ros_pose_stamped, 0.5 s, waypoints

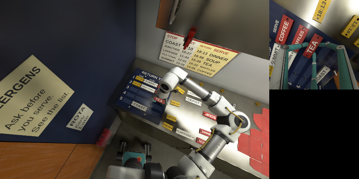R 534 -149 24, 2 -1 -100, -94 35 -2, 41, tips 0 -30 200, 21 13 199, -22 13 199. Base. Camera 214 -1 821, 45 5 -89, 10 -99 0
pose: {position: {x: 0.5337, y: -0.1488, z: 0.0240}, orientation: {x: -0.572, y: 0.820, z: -0.009, w: 0.005}}
gripper: {position: 0.0406}
thumb: {thumb_x: 0.0000, thumb_y: -0.0300, thumb_z: 0.1995}
index: {index_x: 0.0215, index_y: 0.0128, index_z: 0.1987}
middle: {middle_x: -0.0215, middle_y: 0.0128, middle_z: 0.1990}
base: {forward: 0.0000, left: 0.0000, turn_left: 0.000}

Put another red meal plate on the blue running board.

pose: {position: {x: 0.5395, y: -0.1576, z: 0.0521}, orientation: {x: -0.563, y: 0.826, z: -0.008, w: 0.005}}
gripper: {position: 0.0506}
thumb: {thumb_x: 0.0000, thumb_y: -0.0357, thumb_z: 0.1997}
index: {index_x: 0.0268, index_y: 0.0157, index_z: 0.1990}
middle: {middle_x: -0.0273, middle_y: 0.0158, middle_z: 0.1993}
base: {forward: -0.0001, left: 0.0000, turn_left: 0.000}
